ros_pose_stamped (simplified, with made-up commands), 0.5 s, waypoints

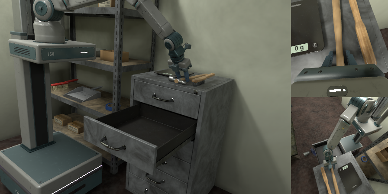R 658 385 275, 7 52 -85, 99 -13 1, 42. Camera 1172 -659 509, -56 78 -29, 80 60 7
pose: {position: {x: 0.6582, y: 0.3853, z: 0.2745}, orientation: {x: -0.722, y: -0.635, z: -0.209, w: 0.180}}
gripper: {position: 0.0416}

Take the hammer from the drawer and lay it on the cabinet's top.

pose: {position: {x: 0.6562, y: 0.3692, z: 0.3174}, orientation: {x: -0.722, y: -0.635, z: -0.208, w: 0.180}}
